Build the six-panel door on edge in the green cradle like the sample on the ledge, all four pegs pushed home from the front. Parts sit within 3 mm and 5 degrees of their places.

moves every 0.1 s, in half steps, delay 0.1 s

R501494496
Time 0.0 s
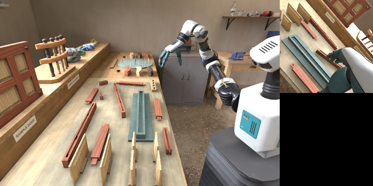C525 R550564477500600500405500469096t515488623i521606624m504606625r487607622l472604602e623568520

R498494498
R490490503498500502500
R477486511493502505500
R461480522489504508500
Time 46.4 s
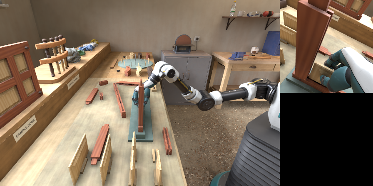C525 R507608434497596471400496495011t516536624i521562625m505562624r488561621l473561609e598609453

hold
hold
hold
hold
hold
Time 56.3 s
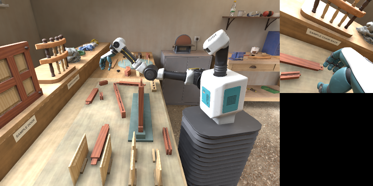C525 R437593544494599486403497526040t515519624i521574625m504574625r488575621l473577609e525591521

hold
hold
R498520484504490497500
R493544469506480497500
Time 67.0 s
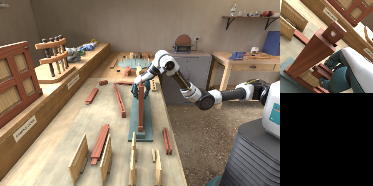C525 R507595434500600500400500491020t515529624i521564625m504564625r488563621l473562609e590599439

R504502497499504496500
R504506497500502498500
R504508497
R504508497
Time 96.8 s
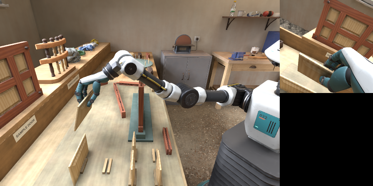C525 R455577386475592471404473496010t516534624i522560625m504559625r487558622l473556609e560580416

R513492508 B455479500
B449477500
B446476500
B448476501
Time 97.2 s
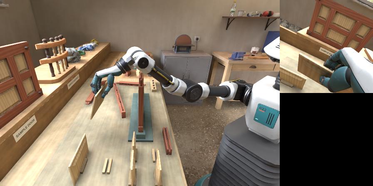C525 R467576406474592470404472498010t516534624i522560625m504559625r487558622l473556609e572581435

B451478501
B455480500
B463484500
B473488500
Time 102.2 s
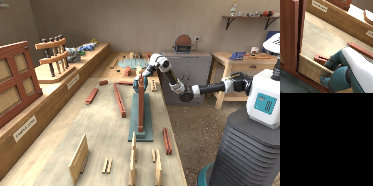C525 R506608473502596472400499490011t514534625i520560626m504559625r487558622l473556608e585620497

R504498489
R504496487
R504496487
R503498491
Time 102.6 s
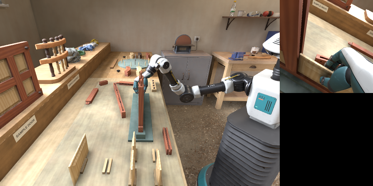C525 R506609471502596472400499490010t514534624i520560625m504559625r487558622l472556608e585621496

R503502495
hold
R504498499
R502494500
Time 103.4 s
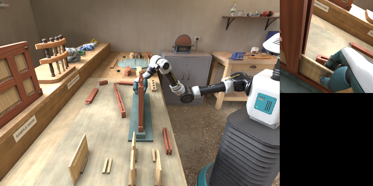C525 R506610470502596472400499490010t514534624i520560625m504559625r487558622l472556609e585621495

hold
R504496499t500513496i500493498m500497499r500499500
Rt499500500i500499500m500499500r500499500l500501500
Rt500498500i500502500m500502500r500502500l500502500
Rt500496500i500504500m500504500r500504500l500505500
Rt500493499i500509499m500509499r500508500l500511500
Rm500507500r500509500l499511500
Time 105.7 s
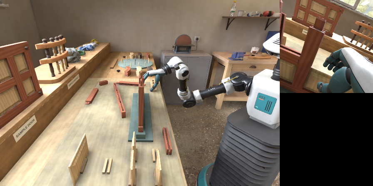C525 R519597460458584466410456503040t515519625i521575625m504574626r487574622l472577609e594639499

R550546414477492493500
R544552413478492485500
R538552414483492480500
R534554414487492478500
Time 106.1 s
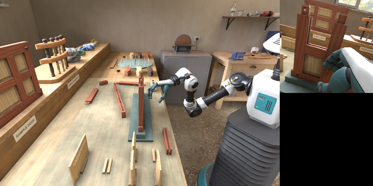C525 R528606444462579452409460506040t515519625i521575625m504574626r487574622l472577609e600648488

R531554410492494475500
R529556411498494470500
R529556411501494467500
R526556415505496469500
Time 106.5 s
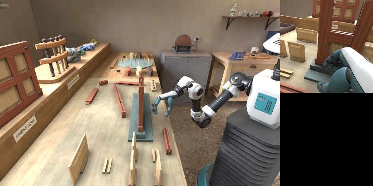C525 R536620423482582445402480503040t515519625i521575625m504574626r487574622l472577609e610653461

R523548424508496473500
R521538438509496476500
R514522461506498485500
R508508485
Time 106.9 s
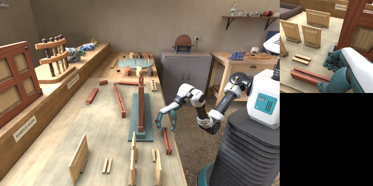C525 R540629410498586449400498500040t515519625i521575625m504574626r487574622l472577609e614651450

hold
hold
hold
hold
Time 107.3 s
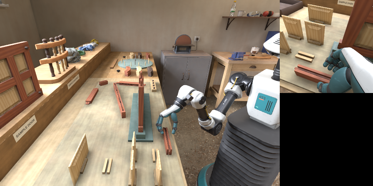C525 R541631408500586450400500500040t515519625i521575625m504574626r487574622l472577609e615650448

hold
hold
R502496500
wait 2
R502516488
R501534478t500503500i500496500m500497500r500497500l500496500
R502540473502500500500t500506499i500498499m500498499
R503530479t500503500i500497500m500497500
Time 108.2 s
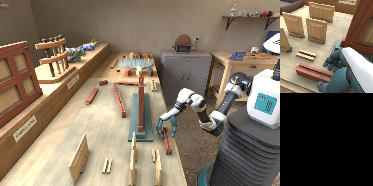C525 R540636406501586450400500499037t515521625i521573625m504573625r487573622l472575609e617651447

R504516487t500505499i500498500m500499500
Rt500499500
Ri500499500
Rt500504500i500495500m500494500r500494500l500494500
Rt500510500i500489500m500488500r500487500l500488500
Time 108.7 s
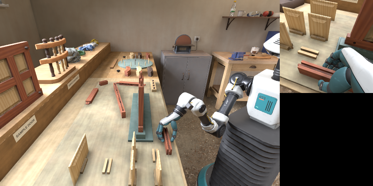C525 R541639403501587450400500500032t515524624i521570625m504571625r487572622l472573609e620653446

Rt500511500i500489500m500488500
R502496500t500499500i500501500m500501500r500496500l500497500
Rt500505498i500502499m500503499r500500499
Rt500511496i499499498m501503498r500502499
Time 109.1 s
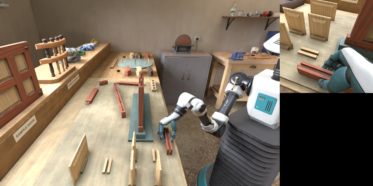C525 R541639403501587450400500499022t516527625i521564626m504564626r487562622l472563609e620653446

R502496500i499496499m500499499r501499499
R502492500501494504500t500511497i500493498m500496499r501497499l500497500
R502486500499490506500t500509498i500492498
R502478500499492506500
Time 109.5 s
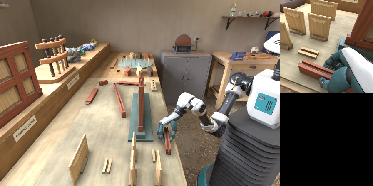C525 R540639403501587450400500498020t516530623i521566625m504565625r487564622l472564609e620653446

R504470499
R504462499t501511497
R504460499
R502464500
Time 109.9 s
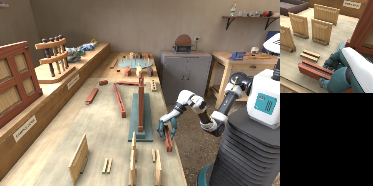C525 R541634403500587450400497494020t515529624i521564625m504564625r488563622l472562609e618651446

R502474500
R502484500
hold
hold
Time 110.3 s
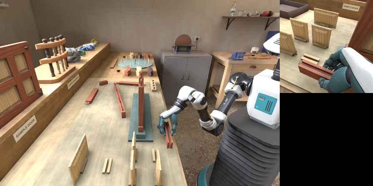C525 R540629403500587450400497495020t516529624i521564625m504564625r488563622l472562609e616648444

R498482527502494500500
R492466556502488500500
R486452581502482500500
R483448591504480499500
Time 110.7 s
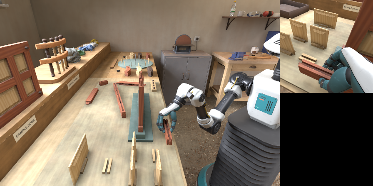C525 R540626409502587451400497491020t516529624i521564625m504564625r488563622l472562609e611648450

R484446595508482499500
R484446593508484499500
R484444593508486497500
R482444596508488497500
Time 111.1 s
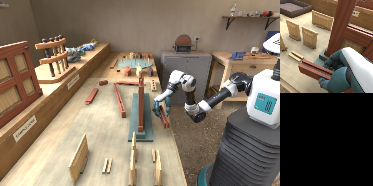C525 R535616430510589456403499477020t516529624i521564625m504564625r488563622l472562609e593638479

R480446596508492497500
R478446594506494497500
R473446591504496497500
R469446588
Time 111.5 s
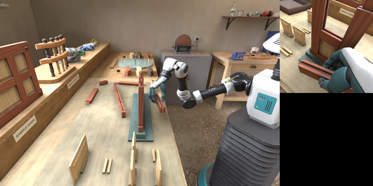C525 R531606448514591461404503472020t516529624i521564625m504564625r488563622l472562609e588629494

R463448588502504500500
R458450587500508502500
R449454580497514505500
R438462572491520505500
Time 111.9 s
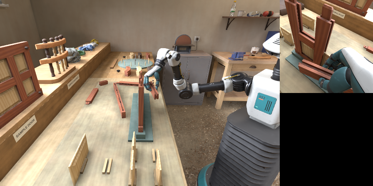C525 R523597466514591461404504473020t516529624i521564625m504564625r488563622l472562609e585617505

R434476548489524508500
R438492521489524508500
R460506492491518507500
R482512476
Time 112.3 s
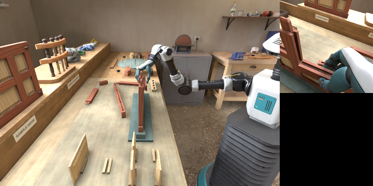C525 R509592477504588453401498488020t516530624i521564625m504564625r488563622l472562609e584611506

R499508480498504502500
R503500491
hold
hold
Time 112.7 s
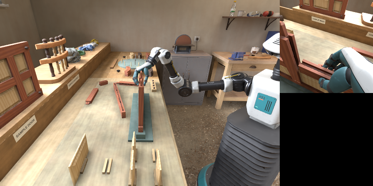C525 R506594474500587451400496492020t516530624i521564625m504564625r488563622l472562609e584613504

R504498497502500500500
R504500497
R506502497
R504506497
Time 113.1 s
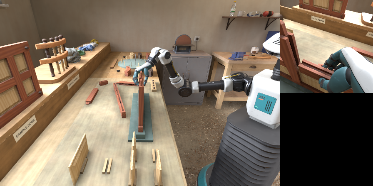C525 R506595474501588452400496492020t516530624i521564625m504564625r488563622l472562609e584614504

R504506497
R504506497t500510498i500494499m501497499r499499500
R505504495
R504500489
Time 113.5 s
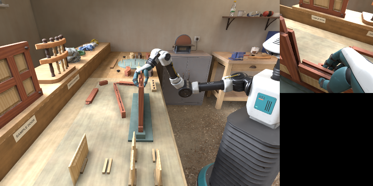C525 R506597473501588452400496492020t516529624i521565625m504564625r487563622l472562609e585616505

R504496487
R504496487
R502498490
R503502493
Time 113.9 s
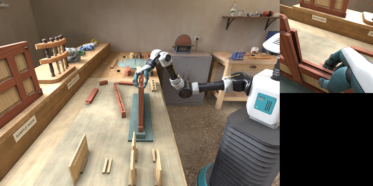C525 R507597471501588452400496492020t516529624i521565625m505564625r487563622l472562609e584616503

R504502497
hold
hold
R502496500
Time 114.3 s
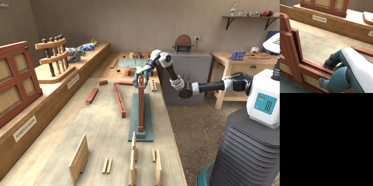C525 R507598471500588452400496492020t516529624i521564625m505564625r487563622l472562609e585616503

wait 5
Rt499506498i500497499m500499499
Rt500501500i500499500m500499500r500499500
Rt500498500i500502500m500502500r500502500l500502500
Rt500496500i500504500m500504500r500505500l500504500
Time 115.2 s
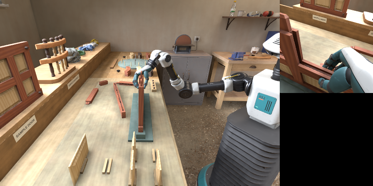C525 R506598471501588452400496492022t516528624i521565626m505564625r486563622l472562609e584616503

Rt500494500i500506500m500507500r500508500l500510500
Ri500505500r501508500l500510500
Rt499497500
Rr501502500
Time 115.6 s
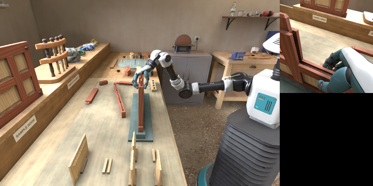C525 R506598471501588452400496492033t516523624i521571625m505571625r487571622l472572609e584616503

R505484503
R503462510
R500446516500504500500t500489500i500510500m499510500r500510500l500509500
R497448519498510500500i500511500m499511500r500511500l501509500
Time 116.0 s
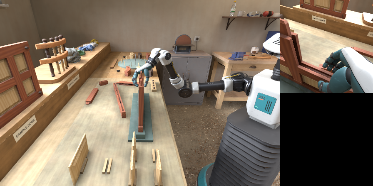C525 R506592473500588452400497493037t515521624i521573626m504573625r488574622l472575609e583612501

R489464524496518499500
R482478531493528497500l500504500
R477486534491536495500l499503500
R475492534491538495500
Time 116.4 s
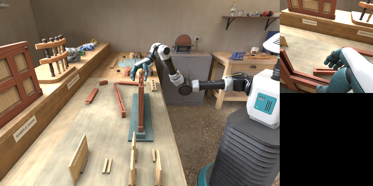C525 R502587479493585448401499511055t515512624i521582625m504582625r488583622l473584609e582608499

R475496534493536497500l500501500
R477500536493536497500
R479504537493538497500
R480506541495538497500
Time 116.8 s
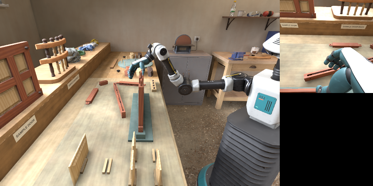C525 R496587486482583447407503537056t515511624i521582625m504582625r488583622l473585609e581607499

R480512543497538496500
R482516545499538494500
R487522546501536492500
R493526550503536491500
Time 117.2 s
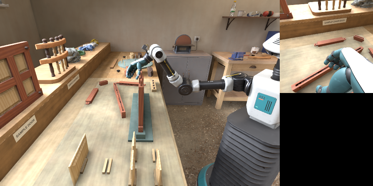C525 R492591495473583451419507558056t515511624i521582625m504582625r488583622l473585609e581607498

R500532553506536489500
R506538556508534485500
R511542557510532482500
R515544558511532482500
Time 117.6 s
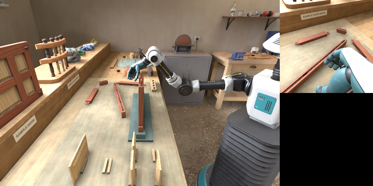C525 R491599506470587462436511576056t515511624i521582625m504582625r488583622l473585609e581608497

R517546558513532482500
R520546556513530480500
R520544554511528480500
R522540549511524482500
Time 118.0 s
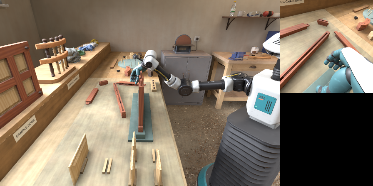C525 R494610520476594477458511590056t515511624i521582625m504582625r488583622l473585609e582609498

R518530538510518488500
R511512519
hold
R504494499500500500500
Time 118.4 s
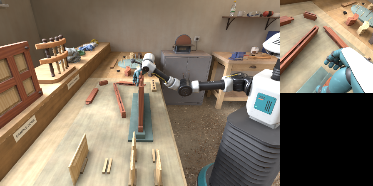C525 R496615526480597483466509594056t515511624i521582625m504582625r488583622l473585609e582610499

R504496497
hold
B504497498
B511491493
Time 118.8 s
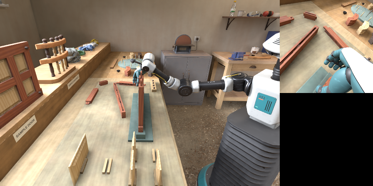C525 R496615526480597483466509594056t515511624i521582625m504582625r488583622l473585609e581610499

B521483487
B529477482
B535471479
B540467476
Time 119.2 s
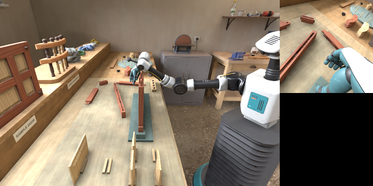C525 R487615535479597484470509595056t515511624i521582625m504582625r488583622l473585609e574609503

B543465473
B544465472
B542465474
B540467476
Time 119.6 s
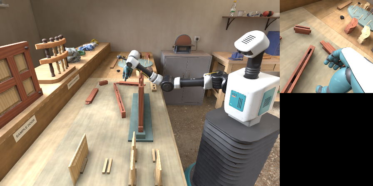C525 R469615556478597486478509597056t515511624i521582625m504582625r488583622l473585609e551610519

B534472479
B528477482
B521483487
B512491493
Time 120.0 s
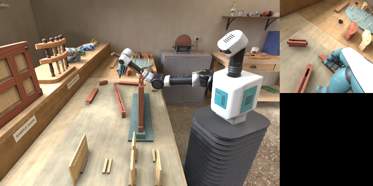C525 R459615570478597487484510598056t515511624i521582625m504582625r488583622l473585609e539610529

hold
hold
hold
hold
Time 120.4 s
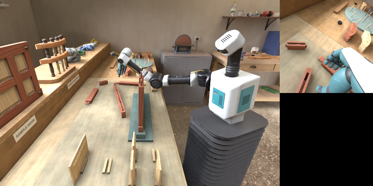C525 R459614571477597487484509598056t515511624i521582625m504582625r488583622l473585609e538610529

hold
hold
hold
hold
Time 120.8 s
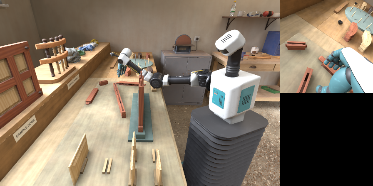C525 R458615571478597487484510598056t515511624i521582625m504582625r488583622l473585609e538609529

hold
hold
R514510514501508494500
R527524530504516487500
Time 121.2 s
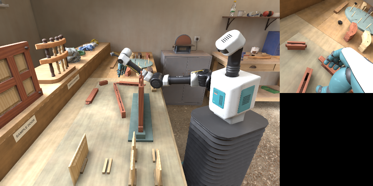C525 R458615571478597487484509598056t515511624i521582625m504582625r488583622l473585609e538610529

R537538547508522483500
R544542554507524481500
R549544555509526478500
R548542551509526478500
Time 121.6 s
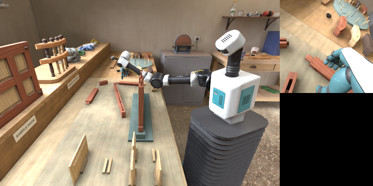C525 R466624582489599494501506600056t515511624i521582625m504582625r488583622l473585609e538610531

R541536542508520483500
R531526532506514487500
R518512515503508493500
hold
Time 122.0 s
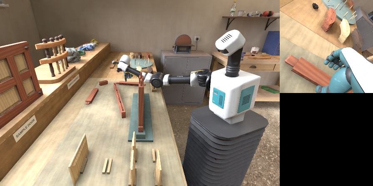C525 R473632590500600500515500599056t515511624i521582625m504582625r488583622l473585609e539610533

hold
hold
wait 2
R508494497
hold
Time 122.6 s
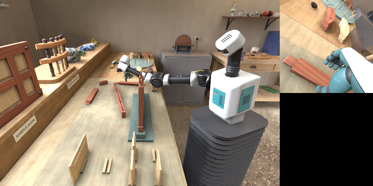C525 R473631590500600500515500599056t515511624i521582625m504582625r488583622l473585609e539610533

hold
hold
R500520498
R496544499t500503500i500496500m500496500r500496500l500497500
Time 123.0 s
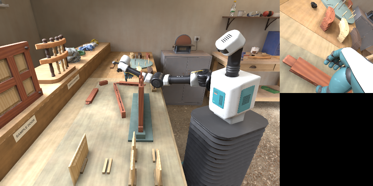C525 R474631590500600500515500599056t515511624i521582625m504582625r488583622l473585609e539610533

R498554498t500507500i500497500m500498500
R502542498t500503500i500497500m500497500l500497500
R506522497t500510499i500495500m500498500
Rt500499500i500499500m500499500
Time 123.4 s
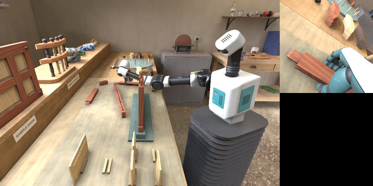C525 R472642590500600500515500599048t515516624i521579625m504580625r488579622l473582609e540614533

R506496499
Rt500503500i500494500m500494500r500494500l500493500
Rt500510500i500489500m500488500r500488500l500487500
Ri500489500
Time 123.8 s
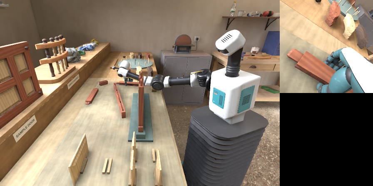C525 R473642590500600500515500599037t515521624i521573626m504574625r488574622l473575609e541615534

Rt500503500i500499500m500502500r500497500l500498500
Rt501514497i499497498m501503499r500501499
Rt502524493i499493497m501500498
Rt502523493i499490497m500497498r500498499
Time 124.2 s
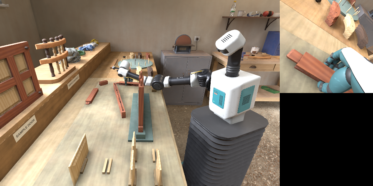C525 R473642590500600500515500599034t515524624i521572625m504574625r487573622l472573609e541615534

R504492499502494500500t502523493i500484496m500492498r501495499l500498500
R504488499500488500500m500492499
R506478499500490500500t501521494l500498500
R506468497m500494499r500495499
